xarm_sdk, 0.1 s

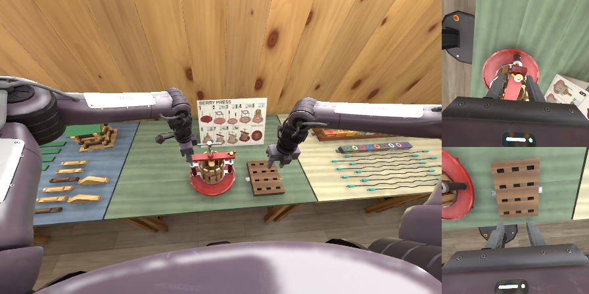R 440 -280 221, 0 0 -100, -2 -100 0, 44. L 527 94 229, 0 0 -100, 99 16 0, 42. Base. Camera 133 -8 777, 61 -6 -79, -10 -99 0
right.set_servo_cartesian([440.0, -279.7, 221.2, -179.8, 0.1, -1.3])
right.set_gripper_position(339)
left.set_servo_cartesian([527.2, 94.1, 229.1, -180.0, -0.2, 99.4])
left.set_gripper_position(328)
base.move(0.0, 0.0, 0.0)

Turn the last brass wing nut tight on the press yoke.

right.set_servo_cartesian([439.6, -280.3, 221.2, -179.8, 0.0, -1.3])
left.set_servo_cartesian([518.0, 71.4, 229.3, -179.9, -0.2, 101.0])
left.set_gripper_position(329)
base.move(0.1, -0.1, 0.0)
